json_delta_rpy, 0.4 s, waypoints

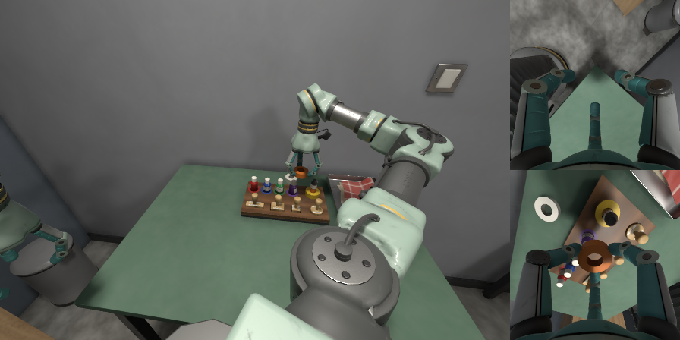R 210 -657 138, -1 1 -100, -45 89 1, 46, tips 0 -31 146, 26 15 146, -27 15 146. L 532 -41 183, 16 13 -98, 98 6 17, 67, tips 0 41 146, 36 -21 147, -36 -21 146. Base. Head -60 34. Camera 68 -81 534, 41 -71 -57, -87 -50 0

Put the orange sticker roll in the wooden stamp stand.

{"right": {"position": {"x": -50.3, "y": -24.8, "z": -7.2}, "rotation": {"roll": 0.1, "pitch": 0.0, "yaw": 0.3}, "grip": 0.22, "thumb": {"thumb_x": 0.0, "thumb_y": 7.0, "thumb_z": -2.2}, "index": {"index_x": -8.9, "index_y": -5.2, "index_z": -3.3}, "middle": {"middle_x": 8.8, "middle_y": -5.2, "middle_z": -3.2}}, "left": {"position": {"x": 0.1, "y": 0.0, "z": 0.1}, "thumb": {"thumb_x": 0.0, "thumb_y": 0.7, "thumb_z": 0.0}, "index": {"index_x": 0.1, "index_y": -0.1, "index_z": -0.1}, "middle": {"middle_x": -0.1, "middle_y": -0.2, "middle_z": 0.1}}}
